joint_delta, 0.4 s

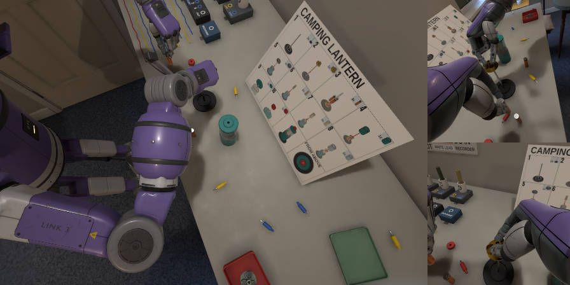R joints 80 40 -63 111 51 -59 72, 520 -7 157, -6 54 -84, 100 9 -1, 0, tips 15 37 124, 16 59 125, 7 44 66, -10 41 59. L joints 120 54 -107 106 114 -45 -17, 460 111 164, -18 -10 -98, -49 87 0, 2, tips 15 -35 124, 16 -59 125, 7 -45 62, -11 -43 56. Torso joints 468. Base. Camera 456 -400 681, 5 32 -94, 92 -37 -8

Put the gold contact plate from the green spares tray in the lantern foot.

R432492463451431587492500t501505499i500495499m500500500r500500500 L501501500501500499501498t501486496i502513496r500500500 B500500500
